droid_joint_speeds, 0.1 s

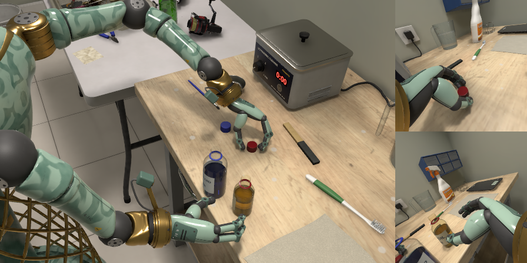R joints 109 -10 12 86 -19 50 77, 538 35 75, 33 88 -35, 94 -35 0, 53, tips 12 7 104, 18 72 105, 4 73 105. L joints 90 56 64 75 91 17 -127, 535 271 14, 18 -48 -86, -94 -34 -1, 30, tips 14 -18 104, 20 -62 105, 6 -60 104. Torso joints 619. Camera 630 -376 675, -24 68 -69, 94 33 0

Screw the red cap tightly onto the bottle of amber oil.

[0.00, 0.00, 0.00, -0.01, 0.00, -0.01, 0.00, 0.35, 0.000, 0.000, 0.000, 0.000, 0.000, 0.000, 0.000, 0.000, 0.000, -0.01, -0.01, 0.01, -0.01, 0.03, 0.00, -0.03, 0.54, 0.000, 0.000, 0.000, 0.000, 0.000, 0.000, -0.004, -0.022, 0.006, 0.000]
